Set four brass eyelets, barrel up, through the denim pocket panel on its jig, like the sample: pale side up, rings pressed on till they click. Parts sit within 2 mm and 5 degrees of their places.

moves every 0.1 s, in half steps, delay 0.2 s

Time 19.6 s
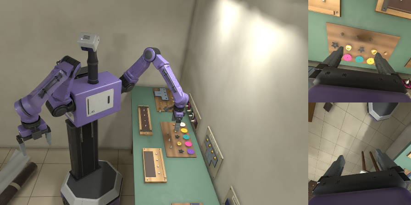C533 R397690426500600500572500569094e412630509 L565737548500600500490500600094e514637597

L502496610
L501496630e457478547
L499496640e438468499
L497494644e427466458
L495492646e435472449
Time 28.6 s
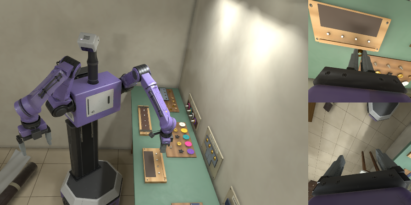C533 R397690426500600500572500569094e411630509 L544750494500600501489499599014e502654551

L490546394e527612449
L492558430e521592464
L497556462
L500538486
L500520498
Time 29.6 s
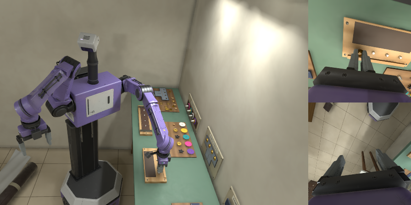C533 R398690426500600500572500569094e411630509 L541760470500600500489500599014e508675541

L500502498
L500506496
L500512496
L502518496
L500520498
L500520500
L500516500
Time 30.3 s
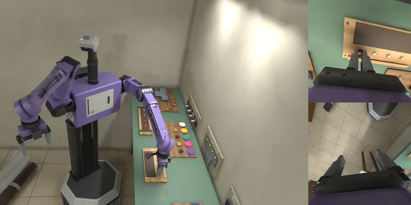C533 R397690426500600500572500569094e411630509 L541762470500600500489500599014e508678541

L500514500
L500510500
hold
hold
hold
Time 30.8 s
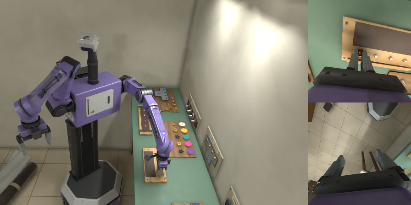C533 R397690426500600500572500569094e411630509 L541765469500600500489500599014e508679540

L500502500500500500510
hold
hold
hold
L500488502
L500468502
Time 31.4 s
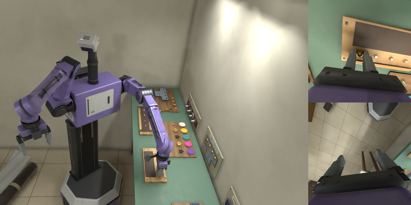C533 R398690426500600500572500569094e411630509 L541766469500600500489500599024e508679540

L504440514
L507416534500500500503
L515414566
L520436602
L523464629
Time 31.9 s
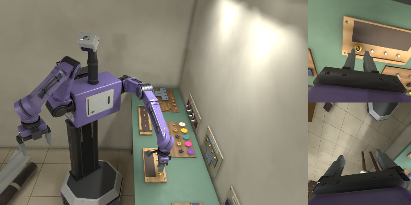C533 R398690426500600500572500569094e411630509 L542754474501600500489500599027e507669544

L527486645
L529494649
L529498651
L527500651
L527500651
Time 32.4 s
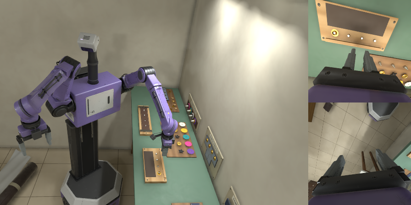C533 R398690426500600500572500569094e411630509 L548750501501600499489501599027e509649560

L529502651e516454588
L529502649e516460590
L529502649
L529500649
L527500649
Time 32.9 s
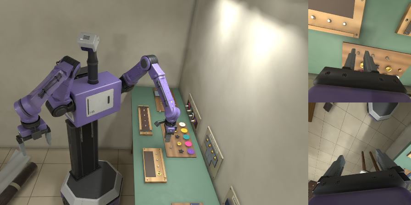C533 R398690426500600500572500569094e411630509 L554750531500600499489501599027e511640578

L527500649
L527500649
L527500649
L527500649
L525502649
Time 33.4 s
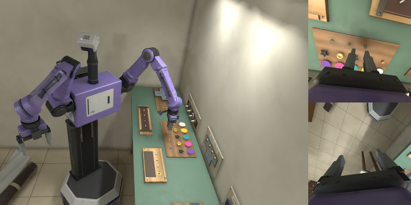C533 R397690426500600500572500569094e411630509 L559750560500600499489501599027e512635596

L525502651e488496568
L525502651e485496548
L523500651e485494528
L523498651e488496516
L521498651e494498510
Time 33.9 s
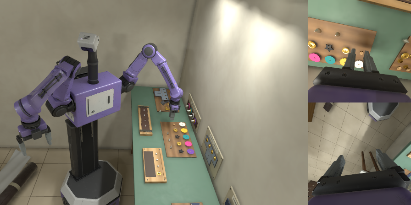C533 R398690427500600500572500569094e411630509 L564750590500600499490501599027e510634610

L519498652e502502512
L519498652e508506516
L517498654e514510522
L515512642e526520519
L511534624e544530511
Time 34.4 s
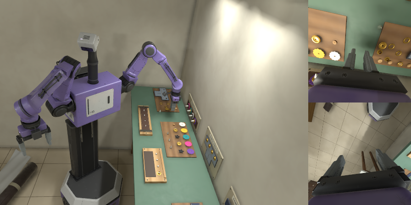C533 R397690426500600500572500569094e411630509 L568750620500600499489501599027e510635614

L510552592e554536499
L507558558e554536491
L505546528e540526487
L502528510
hold
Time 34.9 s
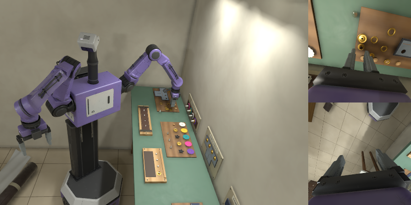C533 R398690427500600500572500569094e411630509 L570759638500600499490501599027e519641615

hold
hold
hold
hold
hold
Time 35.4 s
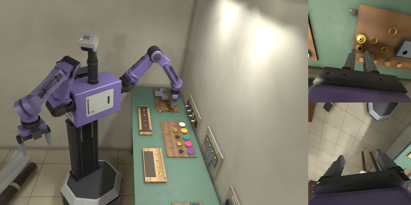C533 R397690426500600500572500569094e412630509 L570760638500600500489500599027e520642614

hold
L498510500
L498522500e514512496
L498532500e522516494
L500534500e524518493
L500530500
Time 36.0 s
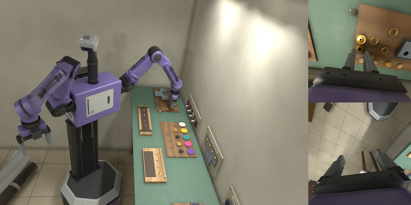C533 R397690426500600500572500569094e412630509 L570763638500600500489500599027e522643614

L498526500
L498516500
hold
hold
L500500500500500500473
